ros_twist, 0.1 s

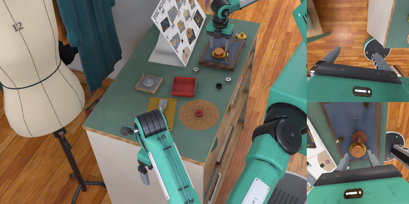R 534 -269 87, -1 0 -100, -98 -20 1, 58. L 348 488 224, 0 0 -100, 0 -100 0, 110. Base. Camera -75 965 1209, 44 -52 -73, -82 -57 -9

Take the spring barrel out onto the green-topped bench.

right_twist: {linear: {x: -0.001, y: -0.001, z: -0.072}, angular: {x: 0.00, y: 0.00, z: 0.00}}
right_gripper: {position: 0.058}
left_twist: {linear: {x: 0.000, y: 0.000, z: 0.000}, angular: {x: 0.00, y: 0.00, z: 0.00}}
left_gripper: {position: 0.110}
cmd_vel: {linear: {x: 0.000, y: 0.000}, angular: {z: 0.00}}
